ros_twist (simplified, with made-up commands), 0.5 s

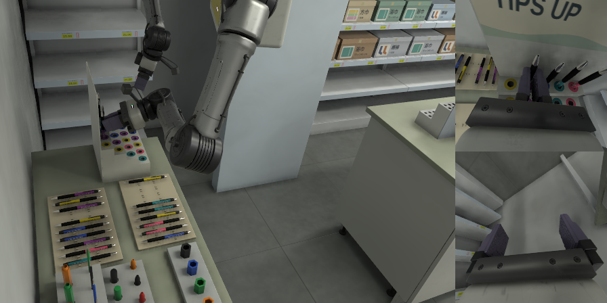R 303 -221 143, 31 -4 -95, 13 99 0, 94. L 390 133 175, 93 17 -34, 18 -98 0, 8. Base. Camera 249 1186 871, -17 -79 -59, -98 12 12

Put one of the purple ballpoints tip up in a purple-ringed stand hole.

right_twist: {linear: {x: 0.000, y: 0.000, z: 0.000}, angular: {x: 0.00, y: 0.00, z: 0.00}}
right_gripper: {position: 0.094}
left_twist: {linear: {x: 0.001, y: 0.000, z: -0.002}, angular: {x: 0.00, y: 0.00, z: 0.00}}
left_gripper: {position: 0.023}
cmd_vel: {linear: {x: 0.000, y: 0.000}, angular: {z: 0.000}}
